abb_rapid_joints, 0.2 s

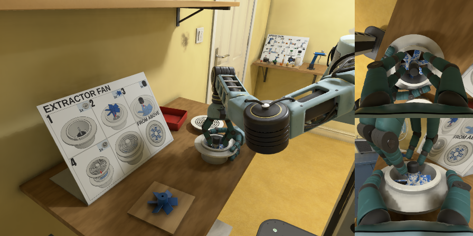R joints 8 0 -52 87 -112 18 -153, 404 223 43, 38 92 -11, 92 -39 1, 112, tips 20 -68 130, 19 70 129, -19 70 130, -19 -70 129. L joints 61 57 -67 117 -106 106 82, 401 255 83, -9 17 -98, 89 45 0, 35, tips 18 26 131, 19 -25 131, -19 -25 131, -19 25 131. Torso joints 724. Base. Camera 162 936 520, 45 -77 -45, -85 -52 2
T_ROB_R: MoveAbsJ [8.3,0.4,-51.6,87.3,-111.5,17.7,-152.8], vmax, fine, tool0;
T_ROB_R: g_MoveTo 111.7;
T_ROB_R: Set_thumb [20.0,-68.2,129.7];
T_ROB_R: Set_index [18.6,70.4,128.8];
T_ROB_R: Set_middle [-18.6,69.9,129.7];
T_ROB_R: Set_ring [-18.6,-70.1,129.3];
T_ROB_L: MoveAbsJ [61.3,57.2,-67.2,116.6,-105.7,105.7,82.4], vmax, fine, tool0;
T_ROB_L: g_MoveTo 34.8;
T_ROB_L: Set_thumb [18.1,25.8,131.0];
T_ROB_L: Set_index [18.6,-25.2,130.9];
T_ROB_L: Set_middle [-18.6,-25.3,130.9];
T_ROB_L: Set_ring [-18.6,25.4,131.0];
Set_torso [724.2];
Set_base [0.0,0.0,0.0];

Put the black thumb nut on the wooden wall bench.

T_ROB_R: MoveAbsJ [8.4,0.4,-51.8,86.7,-111.1,17.6,-153.2], vmax, fine, tool0;
T_ROB_R: Set_thumb [18.5,-67.7,129.9];
T_ROB_R: Set_index [18.6,70.5,128.7];
T_ROB_R: Set_middle [-18.6,70.4,129.5];
T_ROB_R: Set_ring [-18.6,-70.0,129.4];
T_ROB_L: MoveAbsJ [62.9,59.2,-69.8,119.8,-110.5,101.9,48.3], vmax, fine, tool0;
T_ROB_L: g_MoveTo 35.1;
T_ROB_L: Set_index [18.6,-25.5,130.9];
T_ROB_L: Set_middle [-18.6,-25.1,130.9];
Set_base [-0.1,0.1,0.0];
